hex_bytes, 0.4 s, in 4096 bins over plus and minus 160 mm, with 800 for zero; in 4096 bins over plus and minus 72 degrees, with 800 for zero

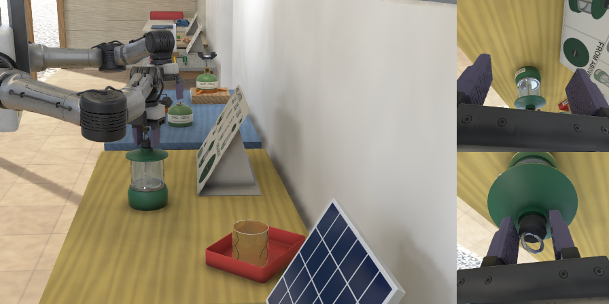R -224 455 1606, 0 100 0, 95 0 -33, 40. L -203 385 1894, 8 99 -14, 96 -11 -25, 94. Base. Camera 643, 0 29 96, 100 -1 0

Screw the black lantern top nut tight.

8008008008008017F9CB5800800800800800800000800800800
